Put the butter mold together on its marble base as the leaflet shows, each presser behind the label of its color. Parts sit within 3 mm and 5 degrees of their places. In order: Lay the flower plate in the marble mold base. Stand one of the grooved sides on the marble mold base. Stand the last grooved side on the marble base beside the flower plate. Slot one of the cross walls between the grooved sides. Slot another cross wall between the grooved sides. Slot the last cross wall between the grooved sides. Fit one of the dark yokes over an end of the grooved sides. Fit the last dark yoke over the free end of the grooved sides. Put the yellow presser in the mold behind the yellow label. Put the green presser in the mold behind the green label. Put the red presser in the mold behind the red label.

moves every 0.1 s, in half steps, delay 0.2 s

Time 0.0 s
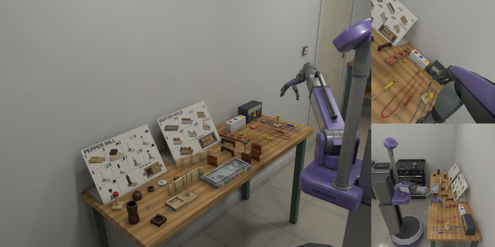C524 R663680748500600500426500567093t515490622i521603619m504605623r487605619l472601598e685640709

hold
E510510
E533532
E559557
E572569
E563560
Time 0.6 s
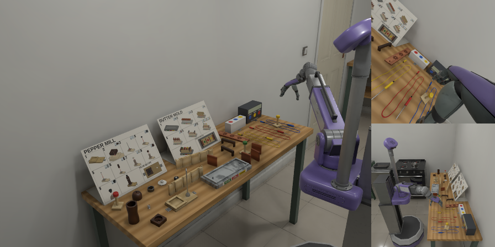C524 R663680748500600500426500567093t515490622i521603619m504605623r487605619l472601598e684640709

hold
hold
hold
hold
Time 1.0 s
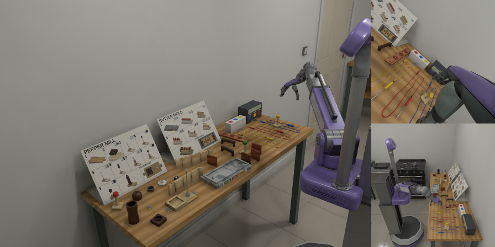C524 R663680748500600500426500567093t515490622i521603619m504605623r487605619l472601598e685640709

hold
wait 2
R500496500
R500484500e500484500
R499468498e500468500
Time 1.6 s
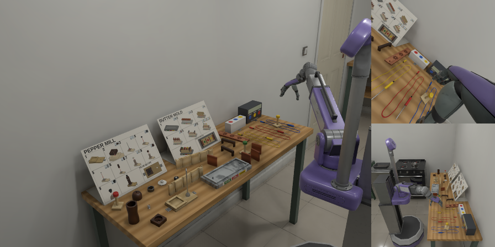C524 R663680748500600500426500567093t515490622i521603619m504605623r487605619l472601598e685640709

R500454497e500456500
R502448499e500450500
R500448500e498450501
R500454500e501456502
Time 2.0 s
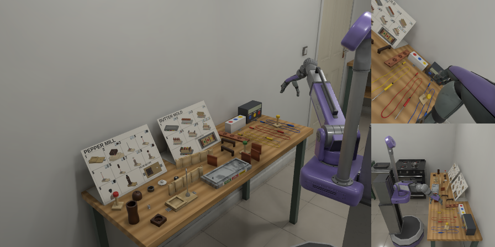C524 R663672748500600500426500567093t515490622i521603619m504605623r487605619l472601598e684633709

R499458498e500458500
R499464498e499464498
R500478500e500476500
hold
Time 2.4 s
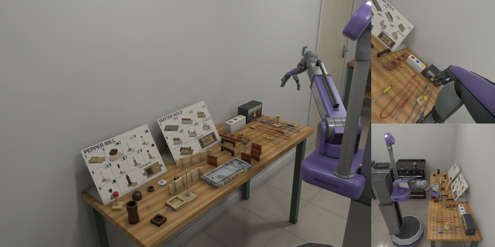C524 R663662748500600500426500567093t515490622i521603619m504605623r487605619l472601598e684623709

hold
R500498497
hold
hold
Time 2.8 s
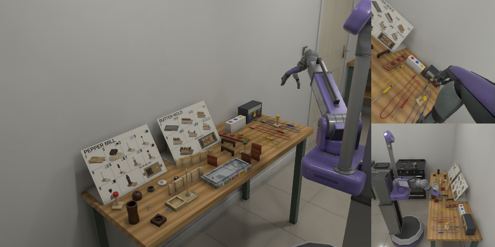C524 R663661748500600500426500567093t515490622i521603619m504605623r487605619l472602598e684620709

hold
Ri501500500r500495501l500499500
Rm501500500r500474502l501486506
Ri502500500m502500500r501442487l504458504
Rm502500500r503437465l508440486
Rr504458462l508450469
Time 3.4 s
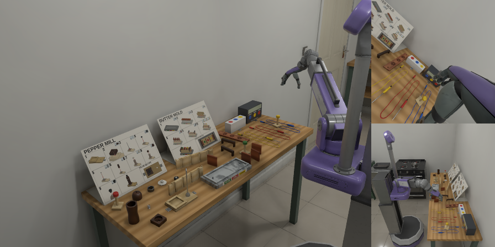C524 R663660748500600500426500567093t515490622i522603619m505605623r487587622l472592603e685620709

Rr503484471l506473470
Rr501496490l503493484
Rr500499497l502498494
Rr500499497 B500497500
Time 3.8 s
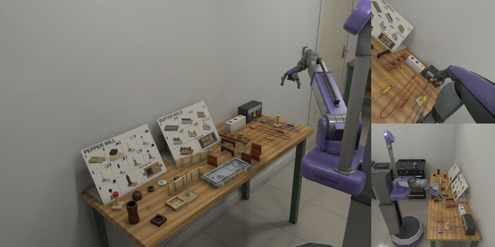C524 R663660748500600500426500567093t515490622i523603619m506605623r491533584l480534578e685620709

Rr500499497l501499498 B499485500
B498469500
Rr500500498 B497457500
B497454500
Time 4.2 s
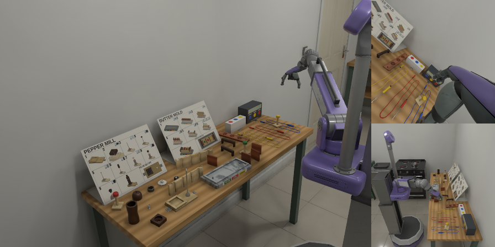C524 R664660749500600500426500567093t515490622i523603619m506605623r491532580l481532572e686620711

B497459500
B498471500
B499486500
hold
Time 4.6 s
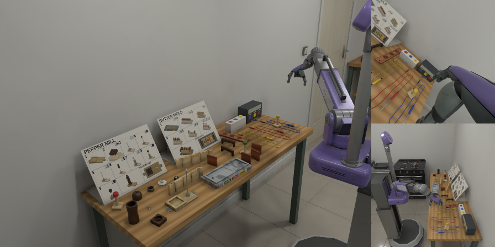C524 R680661765500600500426500567093t515490622i523603619m506605623r491532578l482532571e702620726

hold
hold
hold
hold
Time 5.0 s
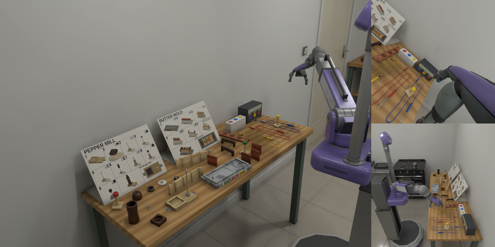C524 R681660765500600500426500567093t515490622i523603619m506605623r491532578l482532571e703620726

hold
hold
R485508496500494500500t500503500i500498501m500497500
R467518494500486500500t500507500i500494502m500493500
